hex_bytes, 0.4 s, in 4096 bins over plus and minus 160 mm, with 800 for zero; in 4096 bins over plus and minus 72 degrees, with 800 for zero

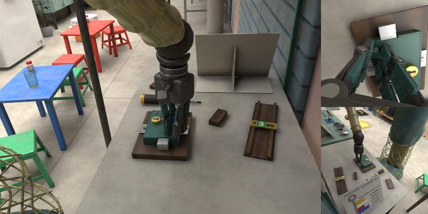R 7 414 582, -2 100 0, -79 -2 61, 16. Camera 1276, -4 52 85, 100 8 0

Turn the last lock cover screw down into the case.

82685780680A8052E6DBD
